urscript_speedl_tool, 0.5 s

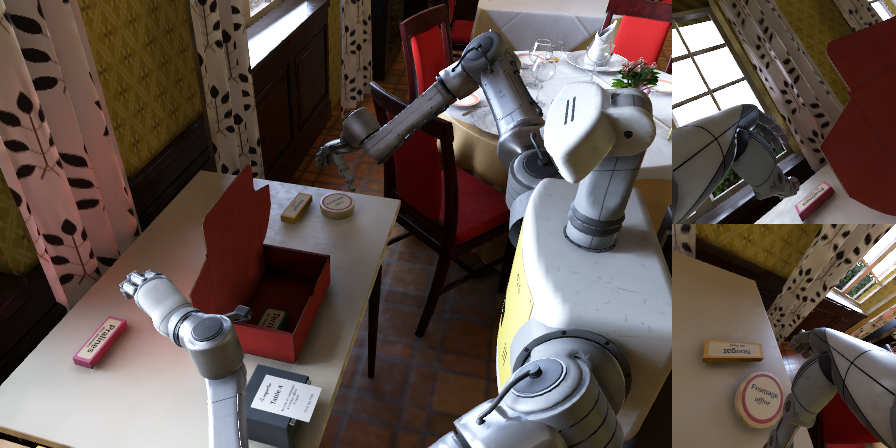R -12 838 1345, 0 100 -1, -52 1 85, 104, tips 7 -26 126, 25 130 124, 7 130 124, -11 127 122. L -348 731 742, -49 71 51, 57 70 -42, 55, tips 13 -15 134, 25 -87 136, 7 -86 136, -11 -87 131. Camera 953, -1 60 80, 100 1 0

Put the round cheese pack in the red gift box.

speedl(in_tool([0.000, 0.001, 0.076, -0.01, 0.00, 0.01]), a=5) # right
rq_move(1) # right
set_thumb([0.002, 0.017, 0.009]) # right
set_index([0.000, -0.014, 0.010]) # right
set_middle([0.000, -0.010, 0.010]) # right
set_ring([0.000, -0.005, 0.006]) # right
speedl(in_tool([-0.001, 0.000, -0.001, 0.00, 0.00, 0.00]), a=5) # left
rq_move(119) # left
set_thumb([0.000, 0.000, 0.000]) # left
set_index([0.000, 0.000, 0.000]) # left
set_middle([0.000, 0.000, 0.000]) # left
set_ring([0.000, 0.000, 0.000]) # left
